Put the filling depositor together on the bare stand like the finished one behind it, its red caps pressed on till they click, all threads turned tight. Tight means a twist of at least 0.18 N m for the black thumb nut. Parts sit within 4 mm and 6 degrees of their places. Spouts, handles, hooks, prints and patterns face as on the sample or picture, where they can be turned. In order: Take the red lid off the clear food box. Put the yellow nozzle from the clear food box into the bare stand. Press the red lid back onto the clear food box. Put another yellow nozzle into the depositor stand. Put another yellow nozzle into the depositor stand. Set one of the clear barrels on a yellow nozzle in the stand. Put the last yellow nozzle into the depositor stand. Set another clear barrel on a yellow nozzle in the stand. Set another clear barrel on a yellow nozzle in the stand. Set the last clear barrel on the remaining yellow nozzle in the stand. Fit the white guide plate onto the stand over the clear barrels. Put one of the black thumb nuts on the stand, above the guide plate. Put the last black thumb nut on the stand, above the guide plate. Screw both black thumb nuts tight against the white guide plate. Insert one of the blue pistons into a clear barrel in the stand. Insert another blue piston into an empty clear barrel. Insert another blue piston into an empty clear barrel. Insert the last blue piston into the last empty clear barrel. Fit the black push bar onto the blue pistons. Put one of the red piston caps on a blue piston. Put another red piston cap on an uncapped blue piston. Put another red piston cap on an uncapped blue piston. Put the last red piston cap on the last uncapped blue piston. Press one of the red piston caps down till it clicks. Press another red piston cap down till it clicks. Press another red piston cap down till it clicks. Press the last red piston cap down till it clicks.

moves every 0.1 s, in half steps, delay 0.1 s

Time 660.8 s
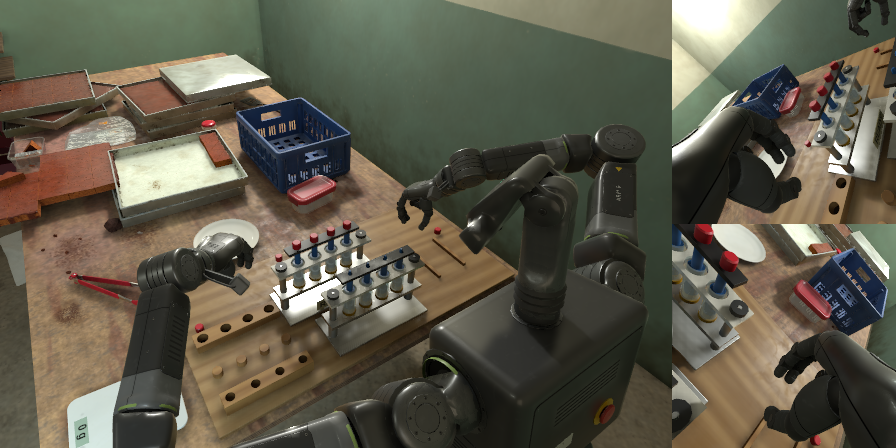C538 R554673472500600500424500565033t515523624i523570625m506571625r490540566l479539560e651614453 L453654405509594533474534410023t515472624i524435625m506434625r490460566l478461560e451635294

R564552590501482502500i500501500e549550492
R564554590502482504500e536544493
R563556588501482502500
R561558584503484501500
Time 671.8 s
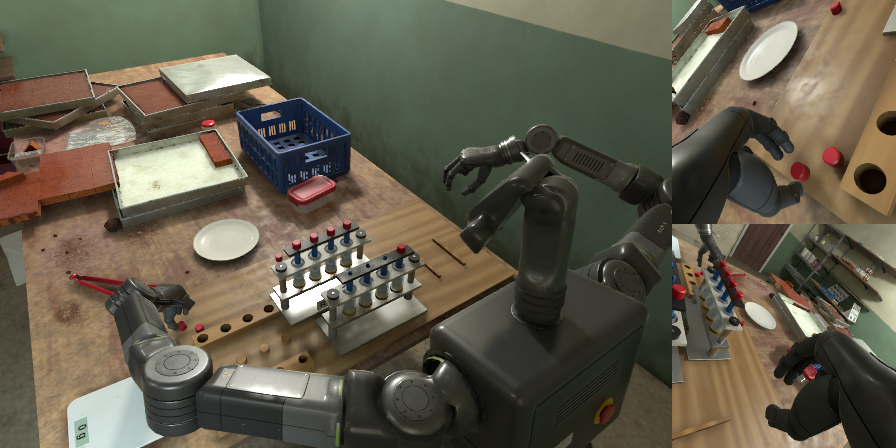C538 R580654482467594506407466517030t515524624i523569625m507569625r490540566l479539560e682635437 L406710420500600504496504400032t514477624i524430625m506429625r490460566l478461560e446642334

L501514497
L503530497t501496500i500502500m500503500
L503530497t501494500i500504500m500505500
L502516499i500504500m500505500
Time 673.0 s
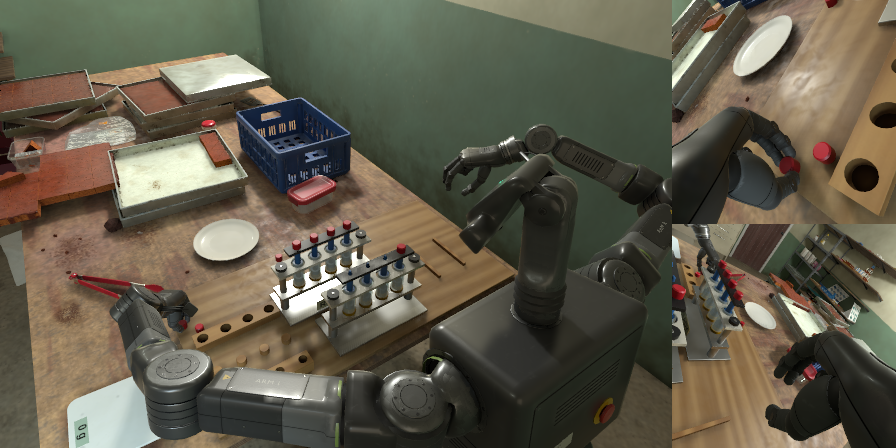C538 R580654482467594506407466517030t515524624i523569625m507569625r490540566l479539560e682635437 L407713420500600504496504400013t516466623i524437625m506439625r490460563l479461557e446645334

L574424498500498500500t501483494i499510497m499509496r500500497e500436454
L591428499t500487496i499508498m500507497r500500497l500500498
R502500499 L598434498t501486496r500500497l500500498
L600438498t501485495i498509497m500508497l500499498
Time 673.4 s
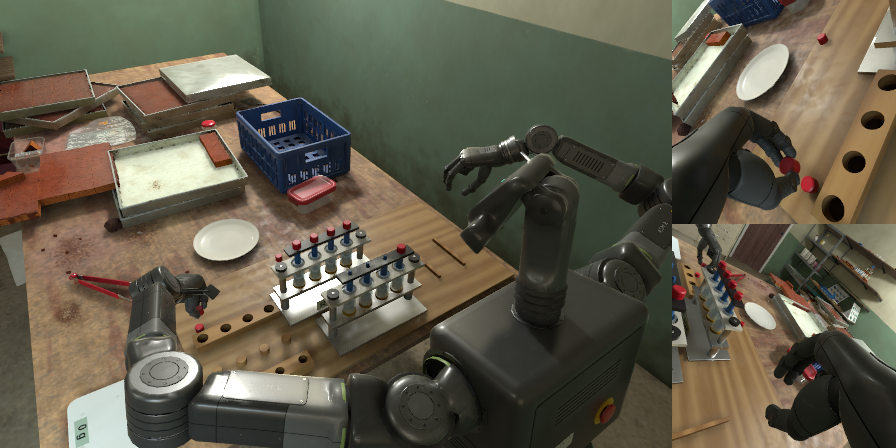C538 R580654482466594506407466517030t515524624i523569625m507569625r490540566l479539560e683635437 L422699420500600504497504400013t516466624i524438625m506439625r490460560l479461554e445634325

L600440499i499508498r500499498e505474467
L600440499t500486496i499507498m500506498l500499499
L602440499500498500500t500488496i499506498r499499498l500499499
L602442499t500489497m500505498r499499499
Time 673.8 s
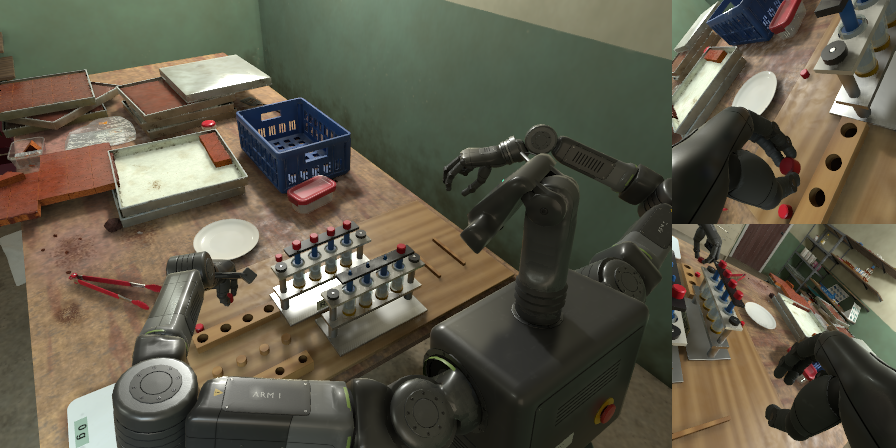C538 R580654482466594506407466517030t515524624i523569625m507569625r490540566l479539560e682635437 L444686420500600504497504400013t515467624i524438625m506439625r490459557l479459552e447626317

L602446499t500491497i499504498m500504498l500499499
L605446500t500492498i499504499r500498499e509464505
Re500494500 L604446498e511460510
L604448498499498498500t501489497i499505499m500506498e512458517
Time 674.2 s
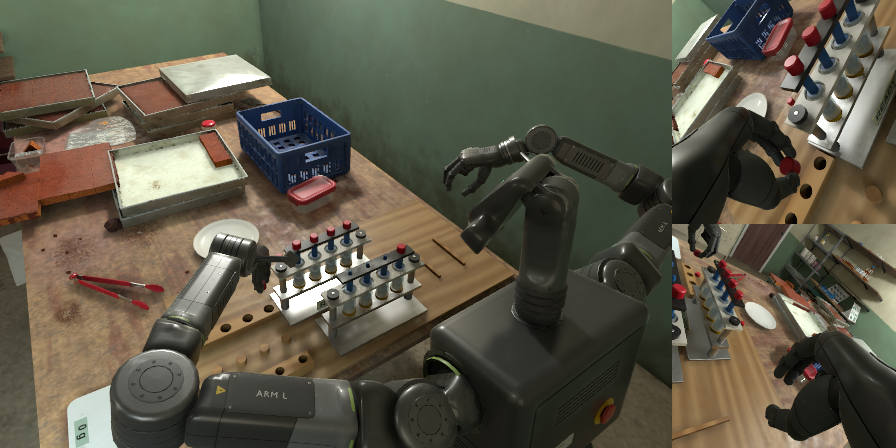C538 R580654482467594506407466517030t515524624i523569625m507569625r490540566l479539560e682635437 L462677420499600504498504400014t515467624i524438625m506438625r490457556l478459551e448621317

L607448499t501488496i499506498e513456525
R501498497 L607452499t501489496i499505498m500505498e516454530
L607452499t501491497e519450533
L607454499e523446538
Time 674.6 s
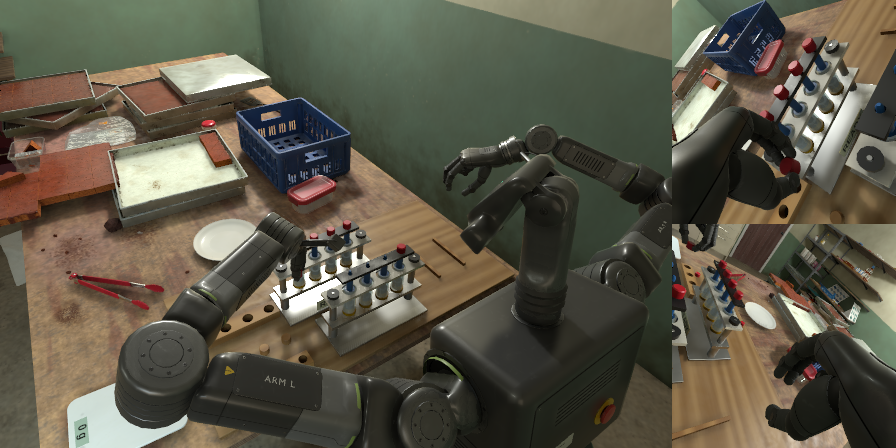C538 R580654482466594506407466517030t515524624i523569625m507569625r490540566l479539560e682634437 L483667420500600504499504400014t515467624i524438625m506438625r490457556l478458551e450613321

L608456498501498497500t501486496i499507499m499507498e528444544
L603472496t501484495i499508498m499507497e530450548
L591494497m499508497e528458549
L563508499500500500500t501485495m500508497
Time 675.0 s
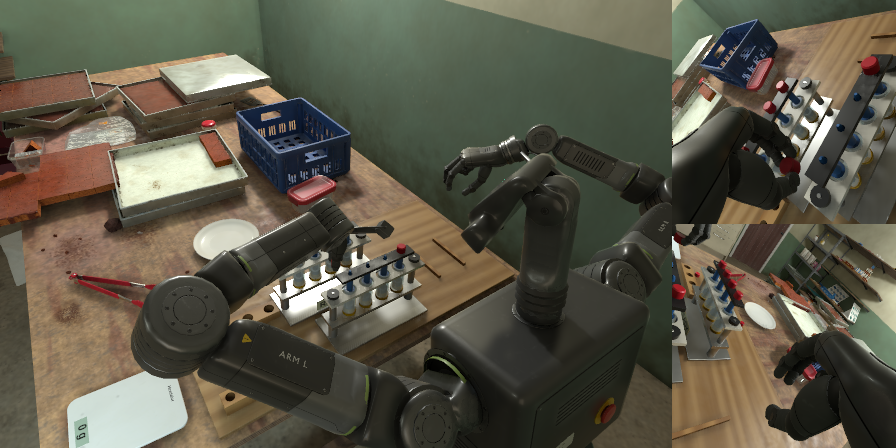C538 R580654482466594506407466517030t515524624i523569625m507569625r490540566l479539560e683634437 L504661420500600504500504400013t516466624i524438625m506439625r490457556l478458551e456602329

L530506498t501488496i499507498m500506498
Lt500489497i499506498
Lt500491497i499505498m500505498
Lt500492498
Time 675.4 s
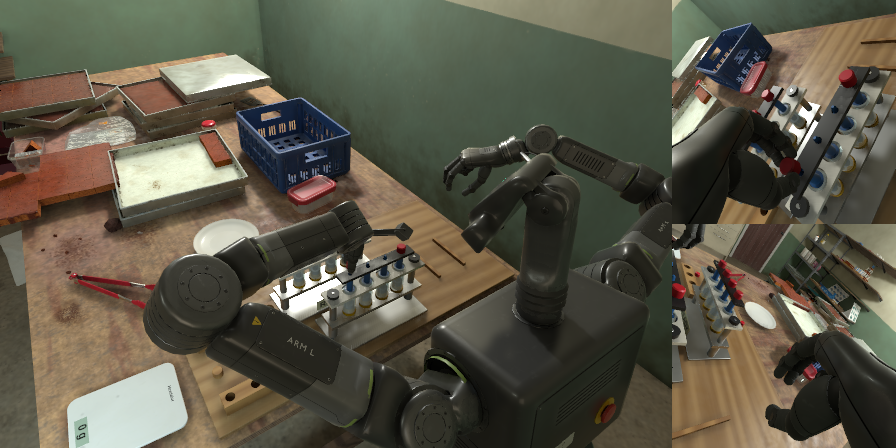C538 R580654482466594506407466517030t515524624i523569625m507569625r490540566l479539560e682634437 L510662420500600504500504400013t515467624i524438625m506439625r490457556l478458551e459598335

L499498498t500493498i499504499m500504499
L499506498t501492498
L499512498501500497500t501491497
L499514498t500494499i499503500m500503499
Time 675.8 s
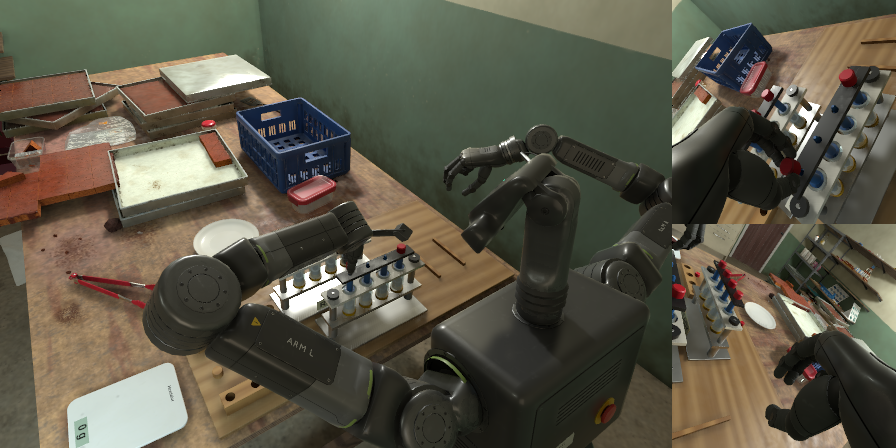C538 R580654482466594506407466517030t515524624i523569625m507569625r490540566l479539560e683634437 L510663420500600504500504400014t515467624i524438625m506439626r490457556l478458551e458598335

L497510499t500495499i499503499m500502499r500500501l500500501
L497506499t500496499r500501502l500500502
L499506498t500496499i500502499r500501502l501501502
L499508498r500501502l501501502
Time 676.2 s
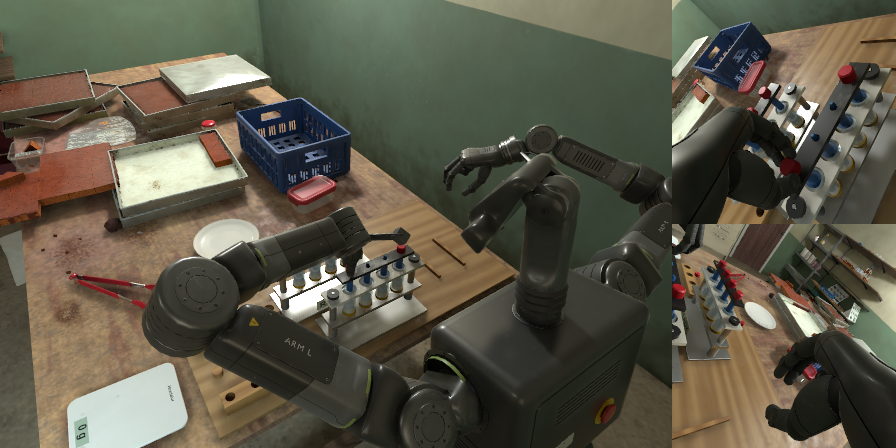C538 R580654482466594506407466517030t515524624i523569625m507569625r490540566l479539560e683634437 L509665420501600504500504400015t515468624i524438625m506439625r490458558l478459552e458600335

L500508496r500501502
L498504496l500500501
hold
L499500498
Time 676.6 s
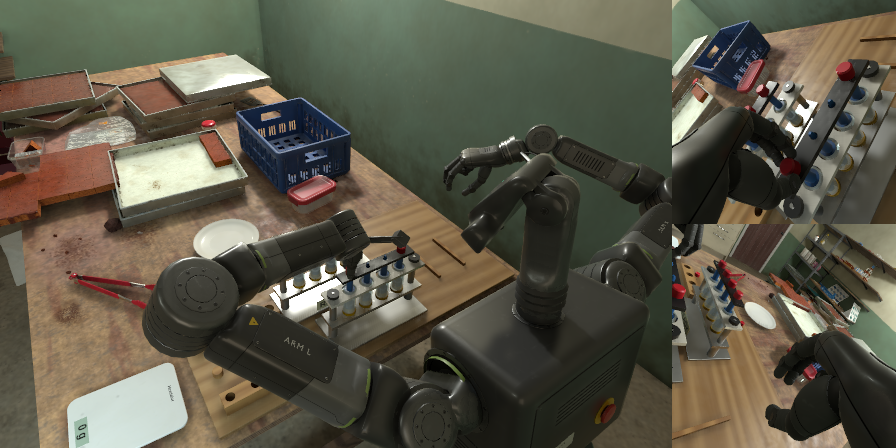C538 R580654482466594506407466517030t515524624i523569625m507569625r490540566l479539560e683634437 L509666420501600504500504400015t515468624i524438625m506439625r490459560l479459554e457601336

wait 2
Lt500498500i500501500m500501500
Lt500501500i500500501m500500501
Li500499500m500499500
Lt500502500i500498500m500498500
Lt500502500i500497500m500497500
